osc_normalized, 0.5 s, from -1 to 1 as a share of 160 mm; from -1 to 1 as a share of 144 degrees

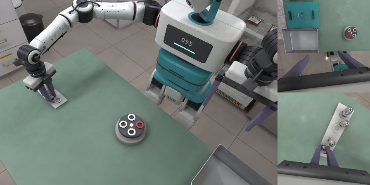R 566 -414 34, -4 5 -100, -98 -18 3, 22. L 372 259 333, 0 0 -100, 0 -100 0, 128. Base. Camera 830 198 824, -55 -31 -78, -59 80 10

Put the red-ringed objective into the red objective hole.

[-0.049, 0.155, 0.325, 0.002, -0.004, 0.070, 1.00, 0.000, 0.000, 0.000, 0.000, 0.000, 0.000, -1.00, 0.000, 0.000, 0.000]
